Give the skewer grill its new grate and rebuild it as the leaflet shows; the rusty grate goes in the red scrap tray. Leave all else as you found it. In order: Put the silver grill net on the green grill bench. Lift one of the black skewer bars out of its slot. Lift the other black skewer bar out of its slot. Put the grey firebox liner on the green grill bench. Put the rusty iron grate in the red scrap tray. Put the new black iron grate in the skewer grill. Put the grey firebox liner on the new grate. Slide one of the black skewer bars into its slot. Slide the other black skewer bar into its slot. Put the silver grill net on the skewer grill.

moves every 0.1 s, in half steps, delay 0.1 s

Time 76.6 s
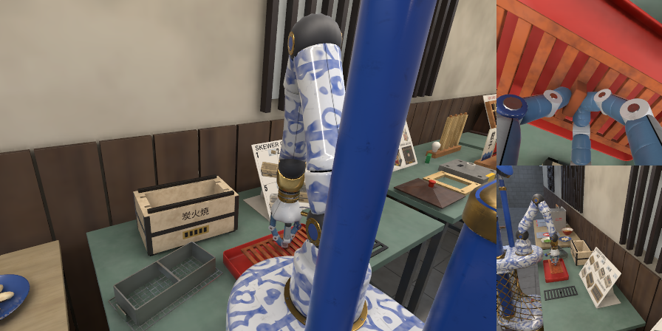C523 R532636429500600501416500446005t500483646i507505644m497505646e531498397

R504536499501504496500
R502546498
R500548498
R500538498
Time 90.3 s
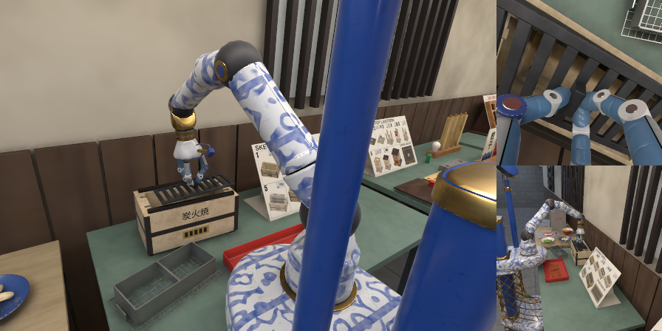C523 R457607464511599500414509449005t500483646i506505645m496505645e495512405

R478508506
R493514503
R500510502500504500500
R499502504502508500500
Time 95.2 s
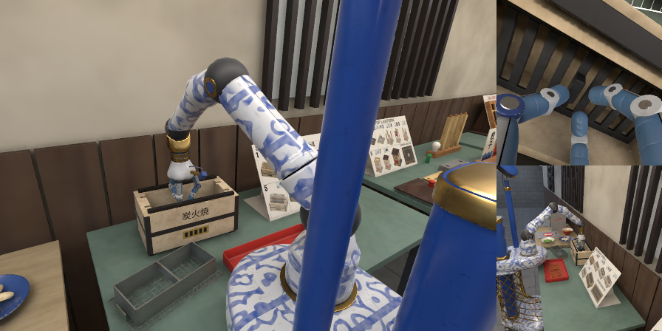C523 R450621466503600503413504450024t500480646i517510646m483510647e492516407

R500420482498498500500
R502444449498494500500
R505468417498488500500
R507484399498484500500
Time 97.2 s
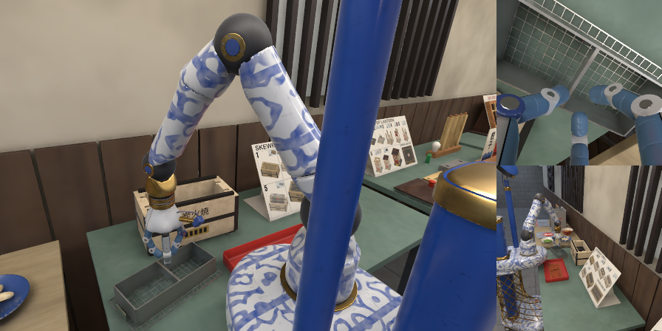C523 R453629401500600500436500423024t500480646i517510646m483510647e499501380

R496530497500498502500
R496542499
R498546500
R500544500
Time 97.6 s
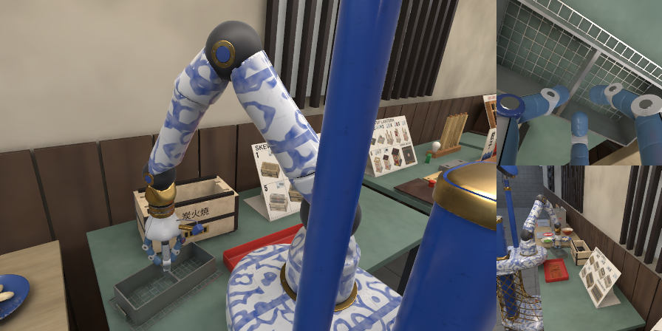C523 R453635400500600500437500423024t500480646i517510646m483510647e495504382

R500540500
R500532500
R500524500
R502512500
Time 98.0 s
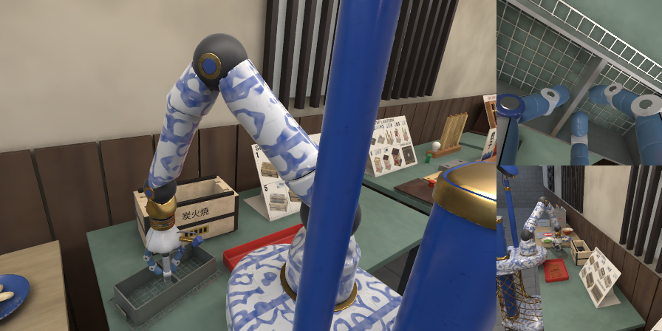C523 R453644400500600500437500423024t500480646i517510646m483510647e488509385

hold
hold
hold
Rt500505500i497498500m504497500
hold
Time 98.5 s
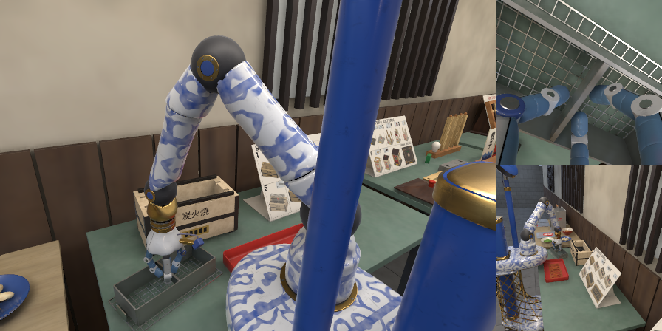C523 R453644400500600500437500423024t500480646i517510646m483510647e488510385

Rt500505500i497498500m505497500
Rt500505500i496498500m505497499
Rt500505500m505497500
Rt500499500i496498500m505497500
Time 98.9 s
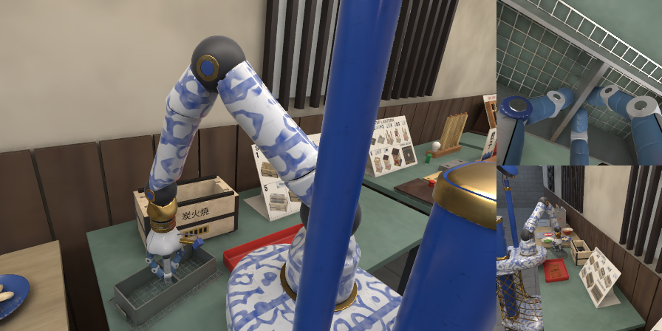C523 R453644400500600500436500423013t500486647i513508646m488507646e488510385

Ri496498500m504498500
Rt500499499i496498500m500500499
Ri496498500
R500500500i496497500m498501500
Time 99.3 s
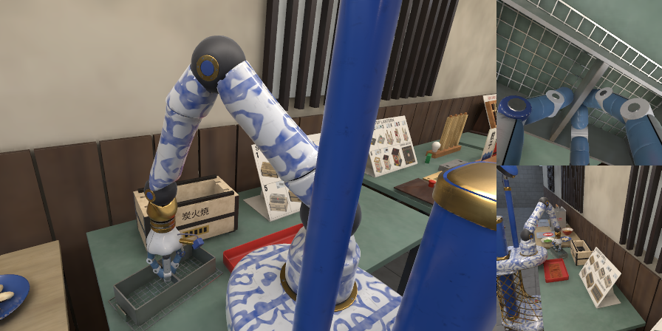C523 R453644400500600500437500423008t500485647i509506647m491506647e488510385

Ri496497500
Ri496497500
Rt500509496i489493493m511493494
Rt500518491i479487483m522487485
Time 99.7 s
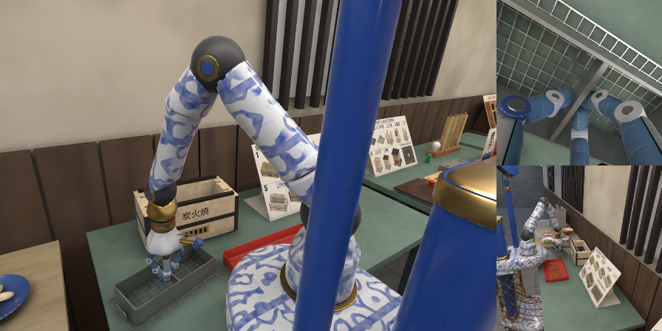C523 R453644400500600500437500423007t500485646i506504647m490506647e488510385

Rt500525485i472483473m529483476
Ri474484475m526485477
Ri473483475m527485477
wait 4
R498496500
hold
hold
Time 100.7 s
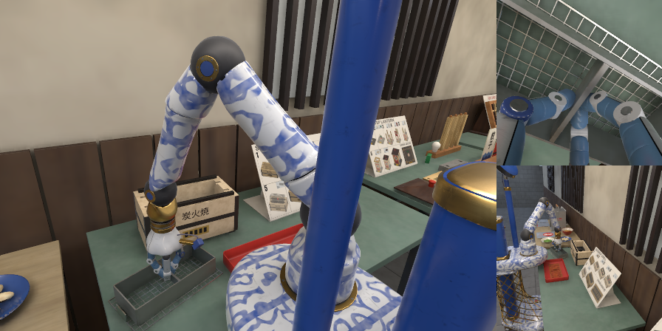C523 R453645400500600500437500423000t500487646i504503646m494504645e488510385

hold
R502478500
R502458500e526476485
R500444500e533470480
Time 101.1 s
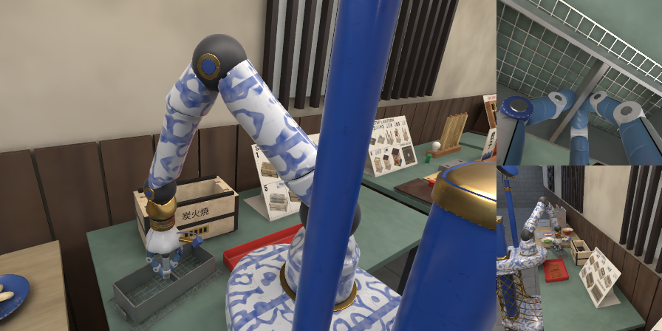C523 R453642400500600500436500423000t500487646i504503646m494504645e489509384

R500436500e539470481
R500432502500502500500
R502428502498504500500
R501418506500508498500
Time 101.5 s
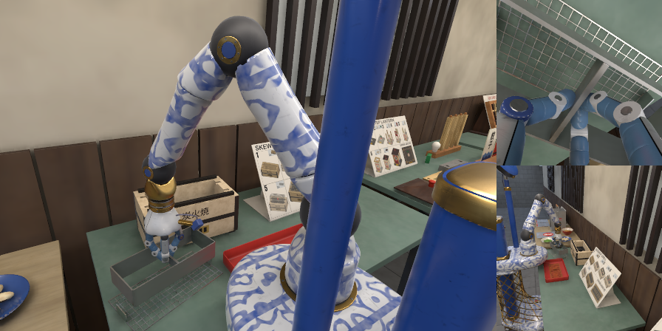C523 R453627401499600499435499424000t500487646i504503646m494504645e500500380

R499404514500512498500
R496400530500514500500
R494406548500514500500
R490420569500514500500
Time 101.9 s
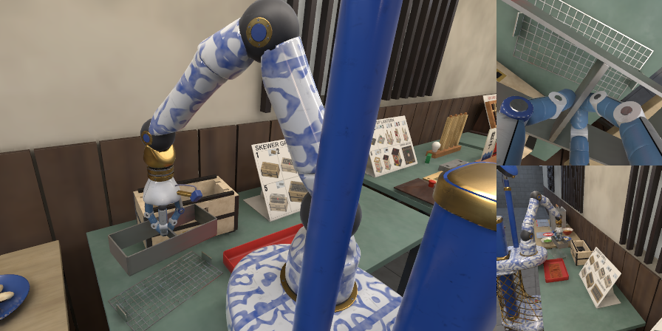C523 R452609405499600500429499429000t500487646i504503646m494504645e509496378

R487440583500516498500
R486464597500516498500
R485482603500516500500
R486494607500514500500e457528538
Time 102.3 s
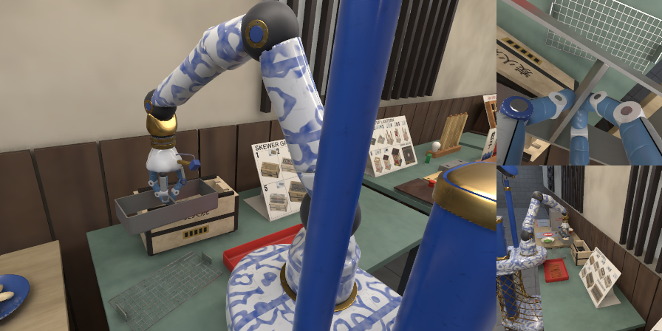C523 R449599426500600499421500439000t500487646i504503646m494504645e508497385

R486500605502512500500
R485502599502510500500
R487502591502510500500
R491502572502508500500
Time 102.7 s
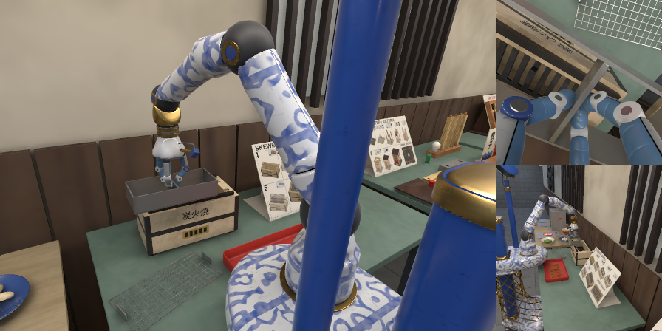C523 R447599445501600499417500445000t500487646i504503646m494504645e501503392

R495500546502506502500
R497496522
hold
hold
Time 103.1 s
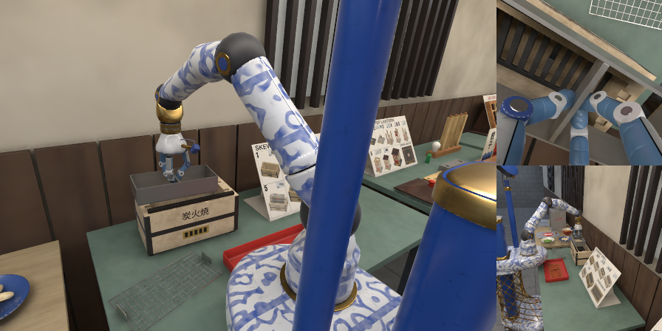C523 R446600454500600499415499448000t500487646i504503646m494504645e497507399

hold
hold
hold
hold
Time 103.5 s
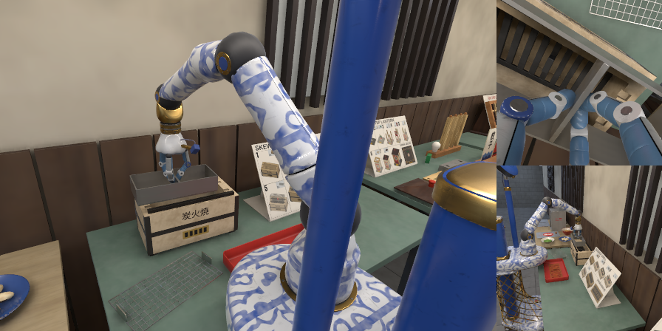C523 R446600454500600499415499448000t500487646i504503646m494504645e497507398

R502498500
hold
hold
R500496498
hold
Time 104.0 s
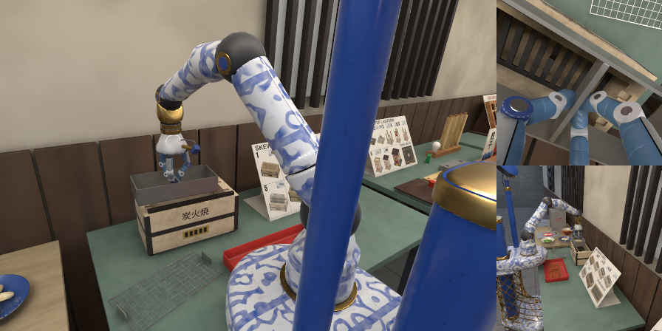C523 R446600454500600500415499448000t500487646i504503646m494504645e497507398

R503496507501500496500
R508500518500500492500
R516504532500500490500
R521508545501498486500
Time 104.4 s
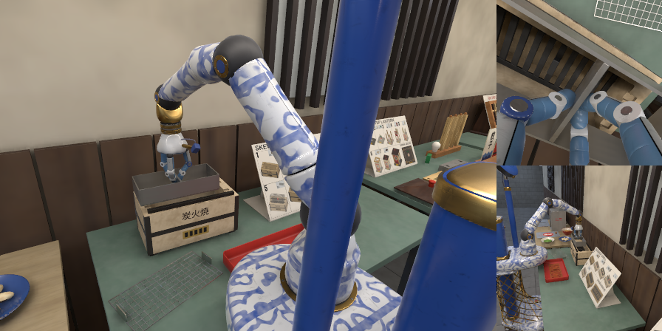C523 R447601457503600499415502448000t500487646i504503646m494504645e496509399

R521506547501498486500
R517506536500498488500
R512508521
R504514509
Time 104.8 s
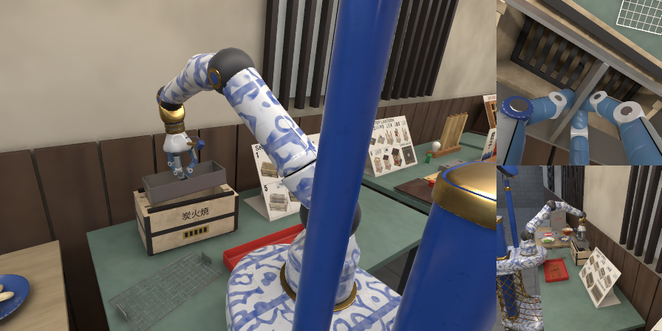C523 R451603465513599499416510446000t500487646i504503646m494504645e492515406

R499514504500502498500
R498506502500508498500
R498502502502508500500
R500504498507504506500
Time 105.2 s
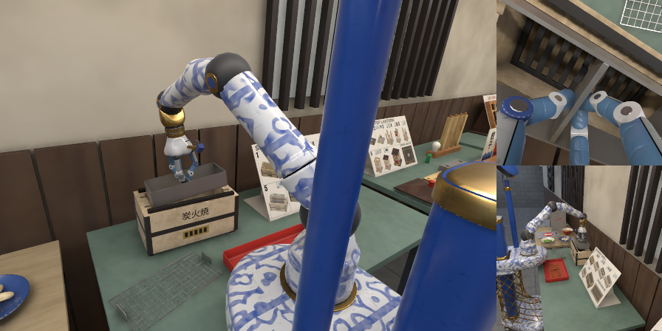C523 R451606466513599499415511449000t500488646i504503646m494504645e491517407

R499506494509498506500
R496502489507496504500
R494504491503496505500
R499510496501496506500
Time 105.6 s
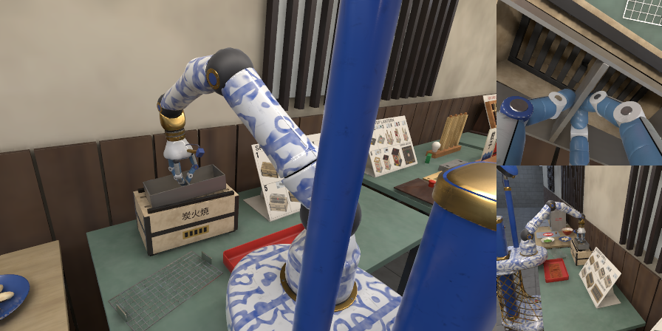C523 R450608465510599504415511449000t500487646i504503646m494503645e492514404

R502514500496498507500
R504510503494500507500
R504506503496500507500
hold
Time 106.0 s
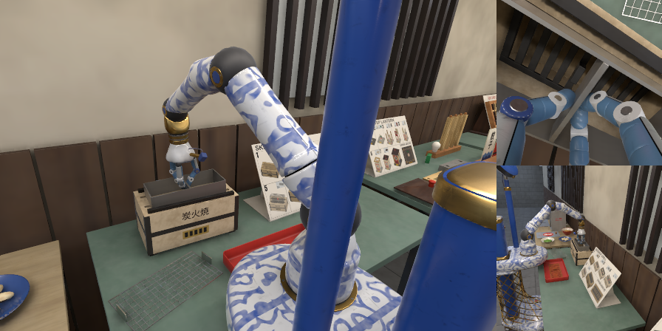C523 R451611466504600502415505448000t500487646i504503646m494503645e494514406

hold
hold
R502508500498500502500
R504522501497500504500
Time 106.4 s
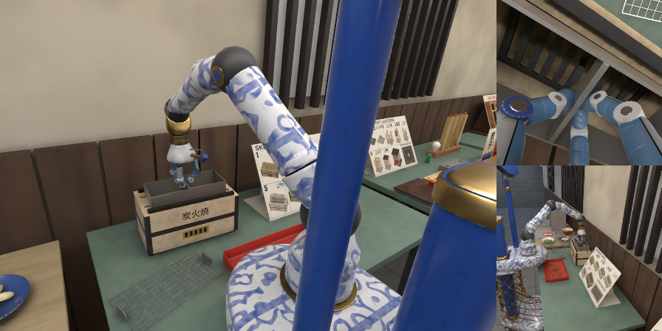C523 R451611466503600502415504448000t500487646i504503646m494503645e494514406

R504532501497500504500e492512509
R504534501
R502532500
R500528500
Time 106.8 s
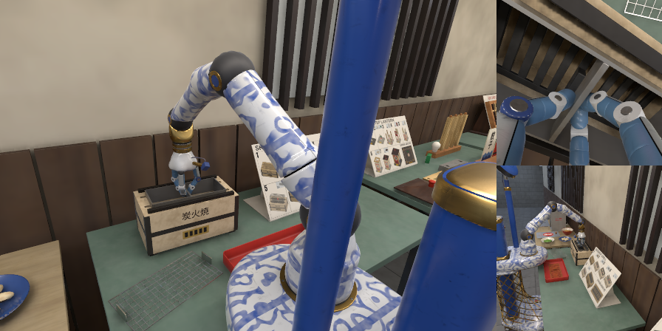C523 R451619466501600500415501447000t500487646i504503646m494503645e493516408

R500522498
R500514498
hold
R502498500
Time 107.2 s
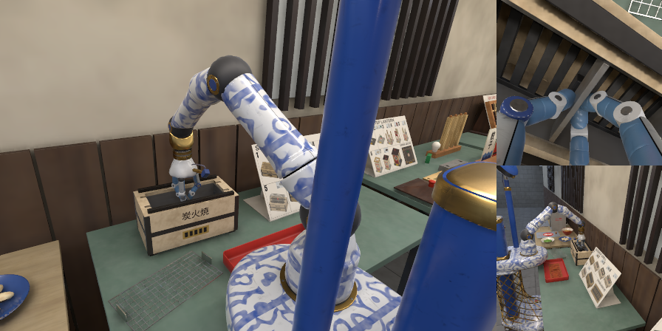C523 R451624466501600500415501448000t500487646i504503646m494503645e492518409

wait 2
R500498500t500518490i479487482m521488484
Rt500506497i492495495m508496496
R500498500t500499500i501500500m499500500
Rt500499500i501500500m499500500
Rt500499499i501501499m499501499
Rt500498499i501501499m498501499
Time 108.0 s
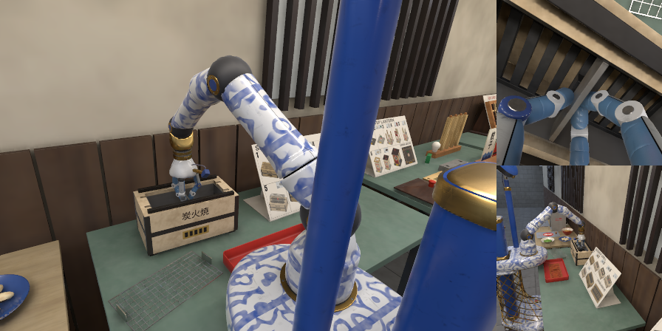C523 R451624466501600500415501448005t500485646i506505646m492505645e492518409

Rt500495500i506503500m494503500
Rt500492500i511505500m492504501
Rt500495501i511505501m493504502
Rt500499501i507503501
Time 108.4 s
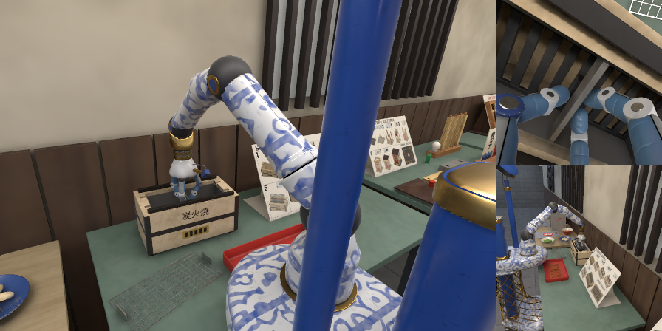C523 R452624466501600500415501448019t500479646i513508646m486508645e492518409

Rm497502501
hold
Rt500501500
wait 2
R500480500
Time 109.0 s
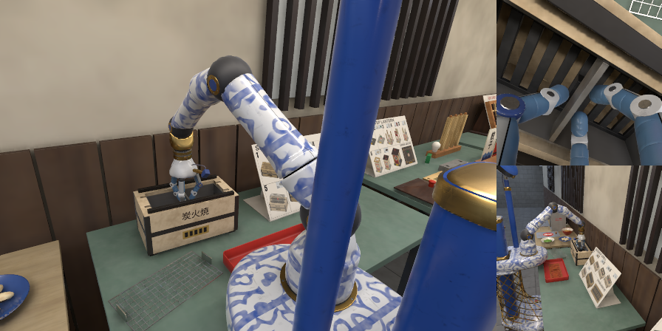C523 R452624466501600500415501448025t500479647i517510647m482510647e492518409

R500460500
R499442504500504500500
R496436509500512500500
R491454512500534500500
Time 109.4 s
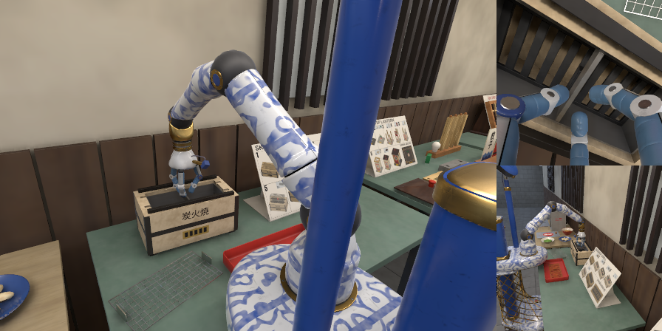C523 R451615466501600501414501450025t500480647i517510647m482510647e493516408

R490476516500554500500
R490486520500564500500
R487488522500566502500
R487488524500566502500e479522504
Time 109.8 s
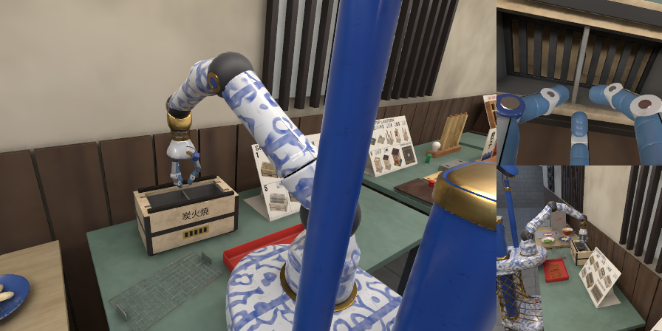C523 R449609471501600500400501493025t500480647i517510647m482510647e491517408

R486488526500566500500
R487488524502566500500
R487490524502566502500
R487488524502566502500
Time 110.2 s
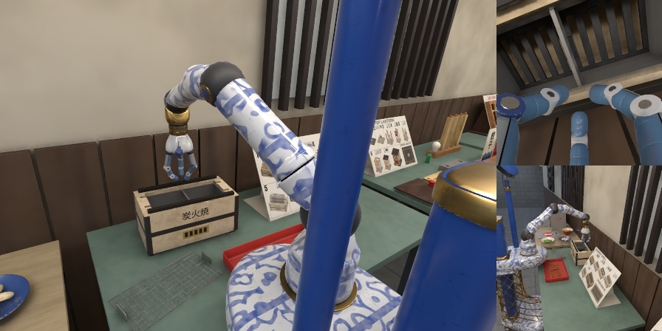C523 R446607475501600500406501535025t500480647i517510647m482510647e488521409

R487488524500566500500
R487488522500562500500
R489490522502558502500
R492492517502544502500
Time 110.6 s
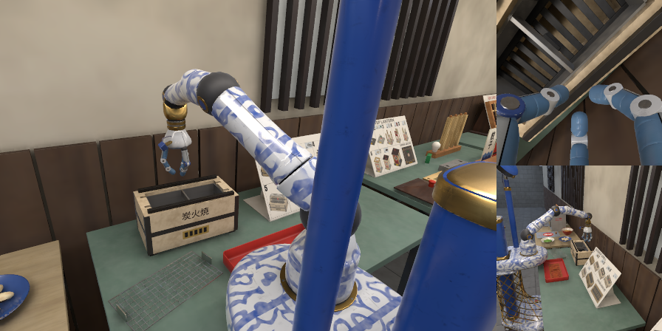C523 R444604480501600500433501574025t500480647i517510647m482510647e486527412

R496494511500530500500
R497498505500516500500
hold
hold
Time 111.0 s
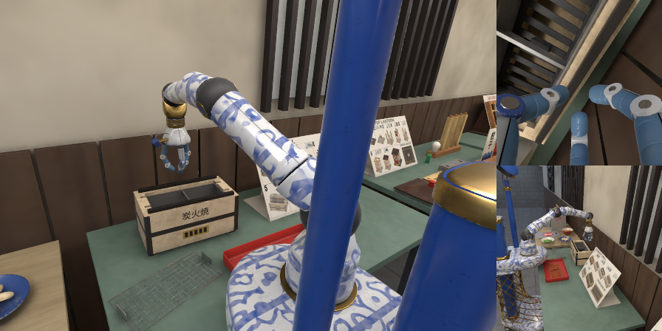C523 R443603482501600500449501586025t500480647i517510647m482510647e485530414

R500498500
R500502500
R500516500
R500532502500498502500
R500544502
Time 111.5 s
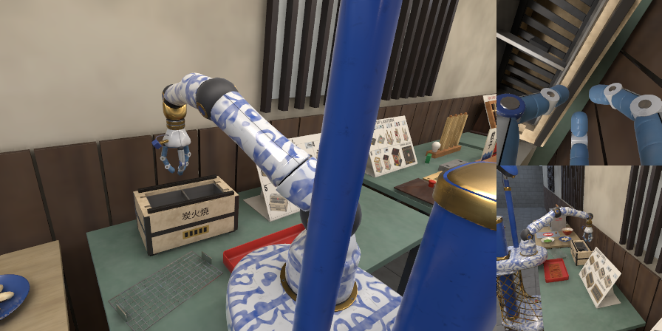C523 R442607483500600500448500586025t500480647i517510647m482510647e484531414

R500546500
R498538500
R500528500e491512496
R502514500
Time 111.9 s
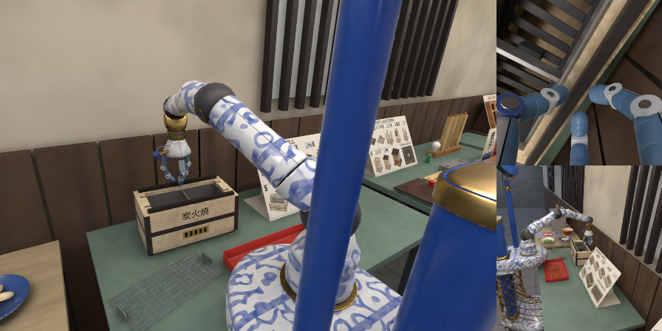C523 R443615483500600500448500585025t500480647i517510647m482510647e483534415

hold
hold
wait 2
Rt500505500i496497500m504497500
hold
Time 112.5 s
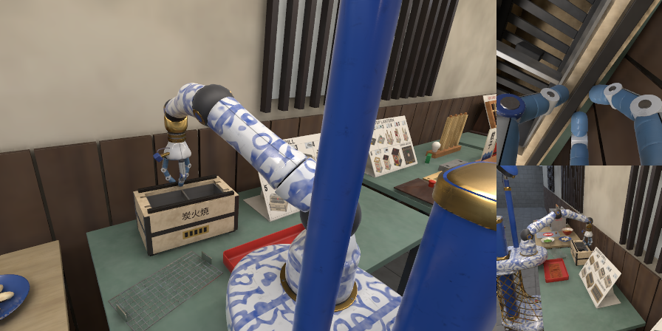C523 R443616483500600500448500585024t500480647i517510647m482510647e482534414

Rt500505500i495497500m504497500
Rt500500499i495497500m505497500
Rt500500499i495497499m501500499
Ri494496499m500500499
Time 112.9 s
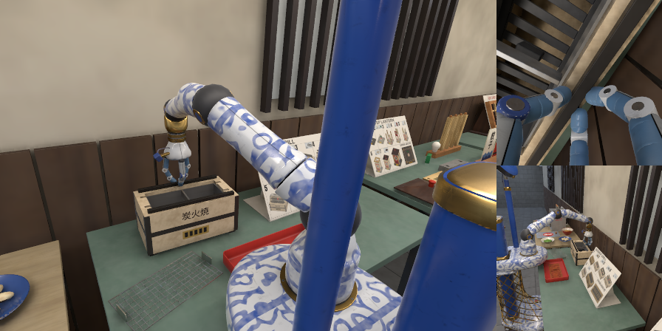C523 R443616483500600500448500585016t500482647i513508647m487508647e482534414

R500500500i494496499
hold
Ri494496499
Ri497497498m500499500
Rt500507497i491493494m507495496
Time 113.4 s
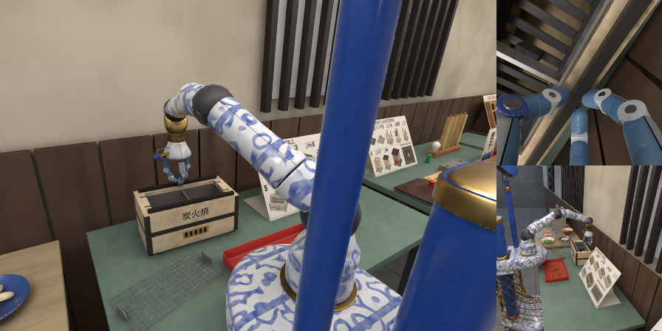C523 R442616483500600500448500585014t500481647i508506648m486508646e482534415

Rt500513494i485489489m514492492
Rt500516492i482487486m517490489
Rt500516492i485488488m512492492
Rt500516492i486488489m510492494
